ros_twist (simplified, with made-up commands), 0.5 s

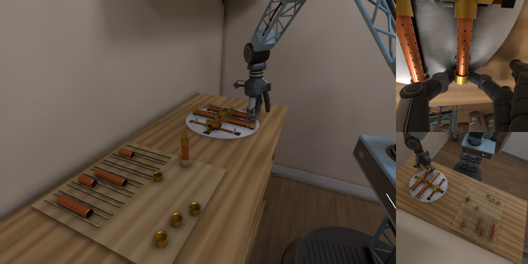R 510 -343 32, -11 -1 -99, -26 -96 4, 23, tips 0 -26 176, 30 97 176, 0 21 177, -30 95 177. Base. Camera 498 631 437, 25 -85 -47, -96 -29 1

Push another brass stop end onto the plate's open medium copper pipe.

twist: {linear: {x: 0.025, y: -0.007, z: 0.000}, angular: {x: 0.00, y: 0.00, z: 0.00}}
gripper: {position: 0.008}
thumb: {thumb_x: 0.000, thumb_y: 0.000, thumb_z: 0.000}
index: {index_x: 0.000, index_y: 0.000, index_z: 0.000}
middle: {middle_x: 0.000, middle_y: 0.000, middle_z: 0.000}
ring: {ring_x: 0.000, ring_y: 0.000, ring_z: 0.000}
cmd_vel: {linear: {x: 0.000, y: 0.000}, angular: {z: 0.000}}
